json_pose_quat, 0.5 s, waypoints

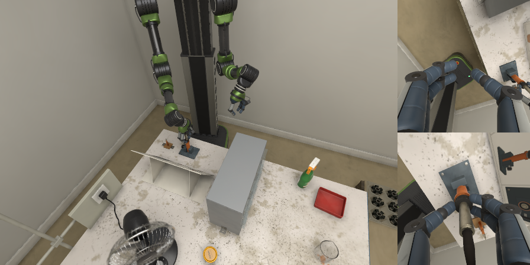R 538 41 917, 6 -2 -100, 86 -50 6, 20, tips 0 -21 145, 12 17 146, -12 16 146. L 429 341 1081, 0 0 -100, 72 -69 0, 23, tips 0 20 145, 12 -19 146, -12 -19 146. Base. Camera 1328 387 1915, -64 -21 -74, -20 97 -10
{"right": {"position": [0.538, 0.041, 0.917], "rotation": [0.025, 0.866, 0.498, 0.021], "gripper": 0.020, "thumb": [0.000, -0.021, 0.145], "index": [0.012, 0.017, 0.146], "middle": [-0.012, 0.016, 0.146]}, "left": {"position": [0.429, 0.341, 1.081], "rotation": [0.000, 0.921, 0.391, -0.002], "gripper": 0.023, "thumb": [0.000, 0.020, 0.145], "index": [0.012, -0.019, 0.146], "middle": [-0.012, -0.019, 0.146]}, "base": [0.000, 0.000, 0.000]}

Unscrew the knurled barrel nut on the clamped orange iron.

{"right": {"position": [0.536, 0.039, 0.917], "rotation": [0.010, 0.383, 0.923, 0.027], "gripper": 0.005, "thumb": [0.000, -0.011, 0.142], "index": [0.012, 0.013, 0.144], "middle": [-0.012, 0.011, 0.145]}, "left": {"position": [0.430, 0.341, 1.081], "thumb": [0.000, 0.021, 0.145], "index": [0.012, -0.020, 0.147], "middle": [-0.012, -0.020, 0.147]}}
